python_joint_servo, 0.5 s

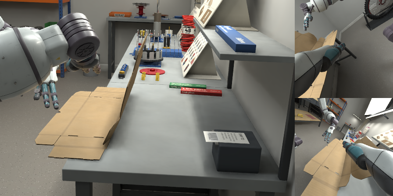R joints 64 52 -23 102 104 -85 -58, 652 -266 896, 1 21 -98, 1 98 21, 36, tips 72 128 91, 38 178 119, 6 190 125. L joints 16 59 -15 137 60 -53 -34, 425 194 715, 17 -2 -98, -29 95 -7, 34, tips 72 -128 92, 38 -177 120, 6 -187 130. Torso joints 390. Base. Camera 867 -1323 1221, -3 96 -29, 100 5 4
right.servo_j([1.114, 0.900, -0.402, 1.780, 1.807, -1.485, -1.008])
right.gripper.move(0.036)
right.move_thumb(0.072, 0.128, 0.091)
right.move_index(0.038, 0.178, 0.119)
right.move_middle(0.006, 0.190, 0.125)
left.servo_j([0.272, 1.023, -0.269, 2.391, 1.047, -0.920, -0.594])
left.gripper.move(0.034)
left.move_thumb(0.072, -0.128, 0.092)
left.move_index(0.038, -0.177, 0.120)
left.move_middle(0.006, -0.187, 0.130)
torso.move(0.390)
base.move(0.000, 0.000, 0.000)

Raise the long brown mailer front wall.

right.servo_j([1.114, 0.899, -0.403, 1.779, 1.807, -1.485, -1.008])
left.servo_j([0.278, 1.007, -0.299, 2.338, 1.043, -0.894, -0.637])
left.move_thumb(0.072, -0.127, 0.093)
left.move_middle(0.006, -0.190, 0.126)
